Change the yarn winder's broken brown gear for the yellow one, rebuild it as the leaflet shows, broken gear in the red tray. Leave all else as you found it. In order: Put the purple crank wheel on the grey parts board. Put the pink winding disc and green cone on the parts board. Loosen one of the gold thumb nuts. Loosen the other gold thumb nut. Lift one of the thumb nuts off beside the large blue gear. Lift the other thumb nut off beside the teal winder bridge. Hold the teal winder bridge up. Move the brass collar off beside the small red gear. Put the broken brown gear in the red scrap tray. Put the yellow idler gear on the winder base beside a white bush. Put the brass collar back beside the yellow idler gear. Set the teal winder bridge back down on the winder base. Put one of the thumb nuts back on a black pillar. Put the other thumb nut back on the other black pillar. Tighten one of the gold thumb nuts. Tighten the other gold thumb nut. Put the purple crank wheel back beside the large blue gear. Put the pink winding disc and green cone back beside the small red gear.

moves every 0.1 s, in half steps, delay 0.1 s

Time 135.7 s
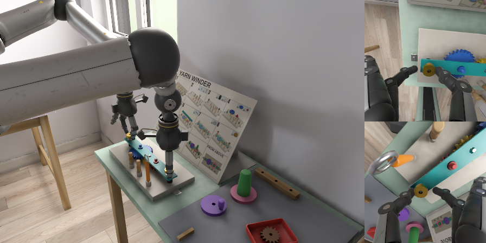C528 R484639429500600499497501600035t500470646i523600632m500523646r477603629e481533363 L442638481500600500560500420035t500529646i523399631m500476646r477400631e388527514

R514498458 L534498473
R567504477e501496486 L568502518
R573504512e496498520 L554502549
R542500536e493506545 L513498555m500508499
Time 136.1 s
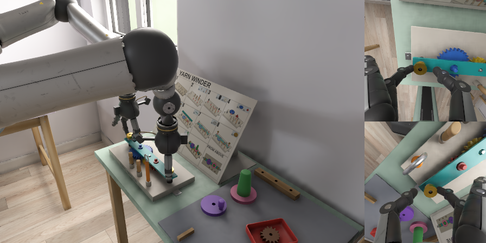C528 R489639424500600500497500600038t500475645i523600632m500530648r477603629e482532358 L449638480500600501560501420038t500525645i523399631m500470648r477400631e392528510

R505498541m500495499 L480498539
R494494521m500499500 L479496515m500501500
L490496503
R499498497
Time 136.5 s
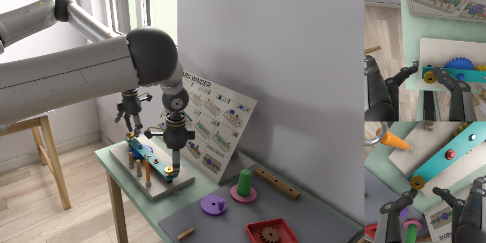C528 R491639430500600500497500600031t500475645i523600632m500523647r477603629e481533364 L447638487500600500560500420031t500525645i523399631m500477646r477400631e389528513

hold
hold
hold
hold
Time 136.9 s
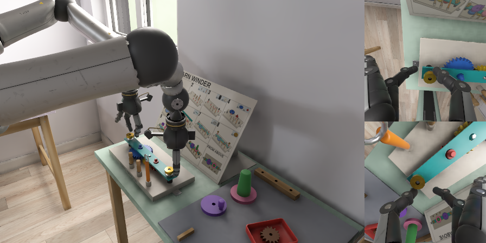C528 R492639430500600500497500600031t500475645i523600632m500524647r477603629e481533364 L448638487500600500560500420031t500525645i523399631m500477647r477400631e389528513

hold
L498498499
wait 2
R456500498 L464500473e491494505
R419500492 L439500448e486490507
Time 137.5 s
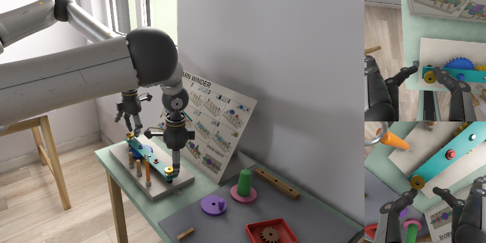C528 R492639430500600500497500600031t500475645i523600632m500524647r477603629e481533364 L448638487500600500560500420031t500525645i523399631m500477647r477400631e389528513

R433496473 L458500443
R480494458 L506498457t500495499
R539498468 L551500497t500498499
R578502494 L568500535
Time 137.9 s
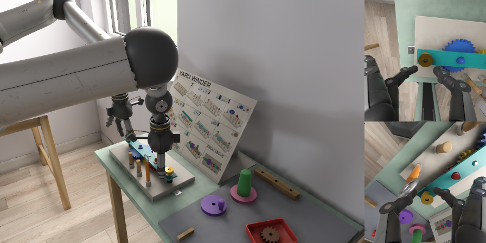C528 R481639424501600500497500600032t500474645i523600632m500524647r477603629e482532359 L442638476500600501560500420031t500526645i523399631m500477647r477400631e390527512

R561502524m500496499 L535500553
R512502541m500493499 L485500543m500507499
R453496533e492498536 L443496503m500502499
R418492506m500499500e496492509 L429494461m500501500
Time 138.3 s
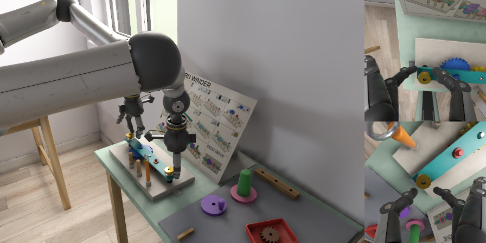C528 R492640428499600500497500600031t500475645i523600632m500524647r477603629e482534363 L449639485499600500560501420031t500525645i523399631m500476647r477400631e390528512

R435494474 L456498442t500498500
R483496457 L507498455
R541502467 L553500495
R578502494 L569502538
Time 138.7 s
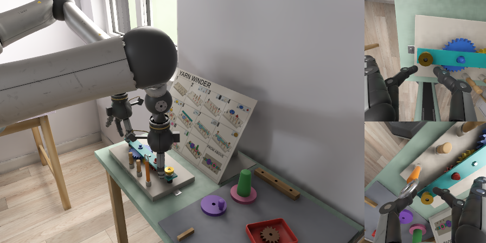C528 R481638424501600500497500600031t500474645i523600632m500523647r477603629e482532359 L441638476500600500560500420031t500526645i523399631m500477647r477400631e390527512

R562500523 L537500553e503500499
R513500542m500492498 L485500543m500507498e478494517
R453498533m500498499 L441496502m500502499e467492523
R419494504 L427496460
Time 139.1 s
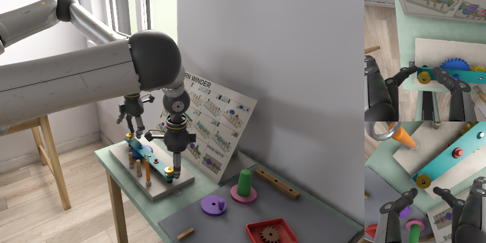C528 R492639428499600500497500600031t500475645i523600632m500524647r477603629e482533363 L449639485499600500560501420031t500525645i523399631m500476647r477400631e390527512

R435494474 L458498443
R481496456e505494465 L509498456t500494499
R541500467 L553500495t500498499
R578502494 L567500537
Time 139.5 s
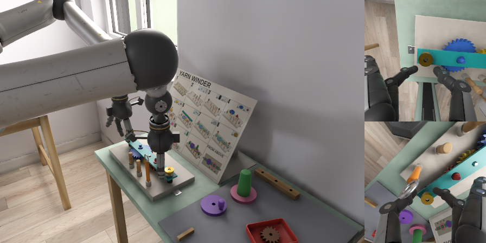C528 R481639424501600500497500600031t500474645i523600632m500523646r477603629e482533359 L442638476500600501560500420031t500526645i523399631m500477646r477400631e390527512

R561502524 L536498555m500503500
R512500541m500492499 L486500542m500506499
R455496532m500498500 L441498502m500502500
R418494506e497498512 L427494460
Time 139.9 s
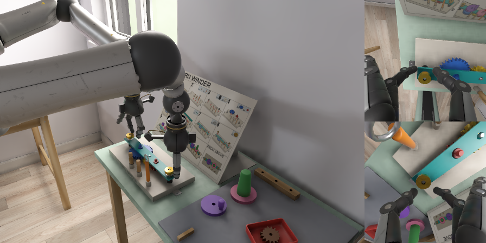C528 R492640428499600500497500600031t500475645i523600632m500524646r477603629e482534363 L449639485499600500560500420031t500525645i523399631m500476647r477400631e390528512

R435494474e502494484 L458496443
R483496457 L510498454t500494499
R543502468 L553502497t500498500
R578502492 L569502538
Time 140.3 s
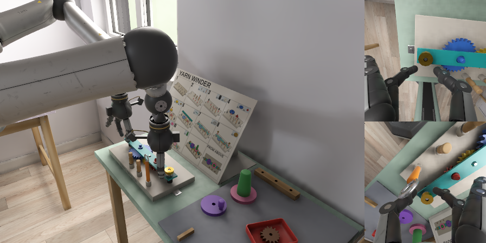C528 R481638424501600500497500600031t500474645i523600632m500523647r477603629e482533359 L441638476500600500560500420032t500526645i523399631m500477647r477400631e390527512

R559502524 L535500553e501498498
R513500544m500492499 L486498542m500507498
R453496531m500497500 L443496503m500502499
R419492504m500499500e497492507 L429494461
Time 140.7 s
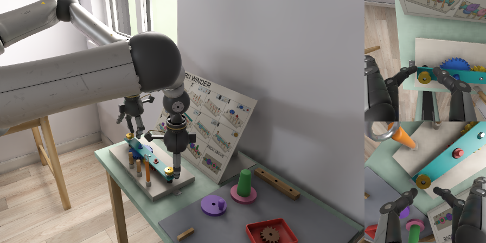C528 R492640428499600500497500600031t500475645i523600632m500524647r477603629e482534363 L449639485499600500560501420031t500525645i523399631m500476647r477400631e390527512

R435496474 L458498443
R481496456 L507498455t500494499m500499501
R541500467 L553500497t500498500
R578502494 L567502537t500499500
